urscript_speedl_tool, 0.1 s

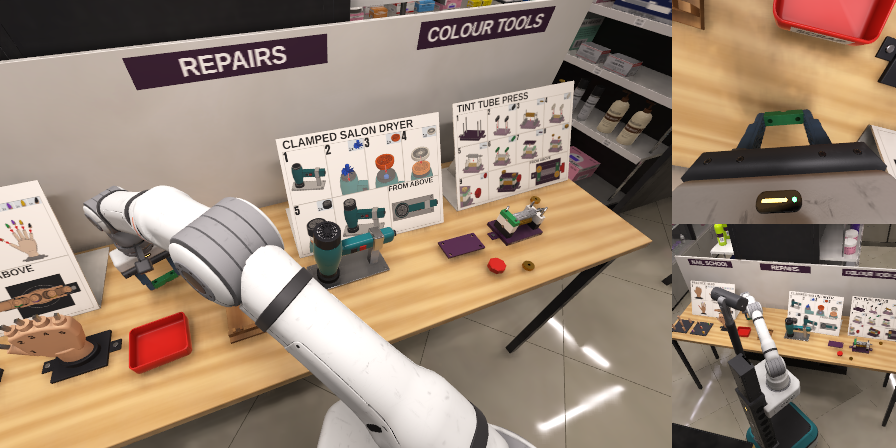R -406 634 413, 1 100 0, -76 1 -64, 53. Base. Camera 669, 0 74 68, 100 0 0

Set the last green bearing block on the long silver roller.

speedl(in_tool([0.015, -0.060, -0.224, 0.00, 0.00, 0.13]), a=5)
rq_move(158)
set_base([0.000, 0.000, 0.00])
